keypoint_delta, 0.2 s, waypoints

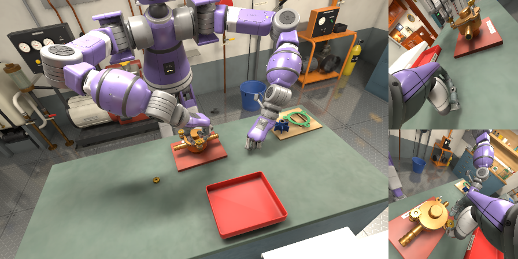R -42 484 497, -1 100 1, 85 0 53, 30, tips 15 25 124, 24 69 126, 7 69 125, -10 41 66. L 171 609 550, 0 100 0, 69 0 72, 7, tips 19 -31 107, 19 -61 108, 6 -45 63, -10 -43 55. Base. Camera 607, -8 66 75, 99 12 0

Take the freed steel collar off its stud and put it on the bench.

R500510499496500498504500502t500500500r500500499 L500476500503500503497500497t500502500i500497500m500500500r500501501 B500500500
